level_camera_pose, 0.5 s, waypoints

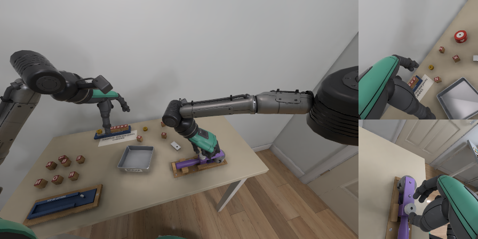R 86 404 273, 0 100 0, 99 0 -12, 29, tips 15 26 124, 24 70 125, 6 70 125, -10 40 65, -21 39 59. L -221 266 318, 0 100 0, -16 0 -99, 96, tips 15 12 123, 23 -106 124, 6 -106 125, -10 -40 67, -22 -39 60. Base. Camera 489, -1 65 76, 100 2 0
R521601318500600500599500488029t500500500i500500500m500500500r500500500l500500500 L445567330500600500484500401096t500500500i500500500m500500500r500500500l500500500 B500500500

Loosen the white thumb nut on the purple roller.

R521606318500600500599500485032t500497501m500501501r500500501 L445567329i499500500
